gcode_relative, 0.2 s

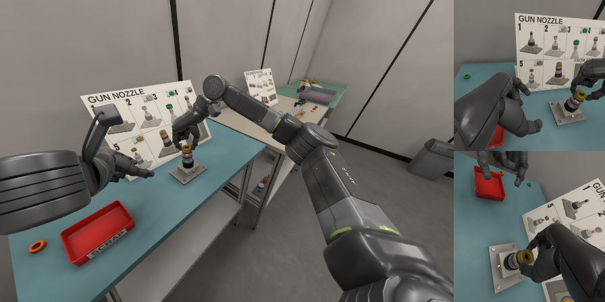R 591 -160 120, 0 -1 -100, 33 94 -1, 14, tips 16 27 124, 15 67 126, 7 44 64, -10 41 57, -22 41 52. L 498 -14 157, 31 -60 -74, -89 -45 0, 35, tips 15 -12 124, 15 -81 125, 6 -44 74, -10 -41 66, -22 -39 59. Base. Camera 153 -46 436, 68 -44 -59, -49 -87 8

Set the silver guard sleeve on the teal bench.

T1 G91 G1 X0.3 Y0.3 Z0.2 A0.4 B0.0 C7.1 S0.3
T1 M100 (thumb) -0.9 -0.2 0.7
T1 M100 (middle) 0.0 1.0 -0.6
T1 M100 (ring) -0.9 0.9 -1.0
T1 M100 (little) -0.4 1.0 -0.9
T2 G91 G1 X-0.1 Y0.4 Z0.0
